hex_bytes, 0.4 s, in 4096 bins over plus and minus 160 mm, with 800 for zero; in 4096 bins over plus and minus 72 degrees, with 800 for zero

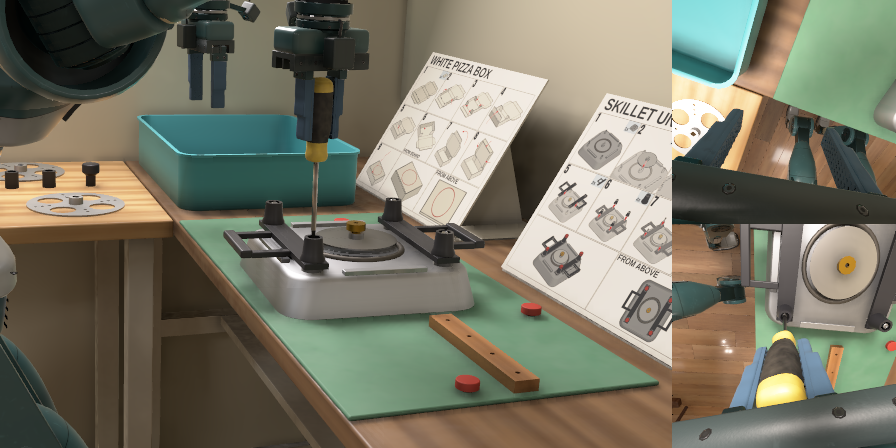R -11 206 1235, 0 100 0, 80 0 61, 29. L -194 230 1637, 2 100 0, 49 -1 -87, 80. Base. Camera 1241, 1 25 97, 100 -6 0

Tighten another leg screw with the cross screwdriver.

8A983E66B8007FB5AEFFA800800800800800800452800800800
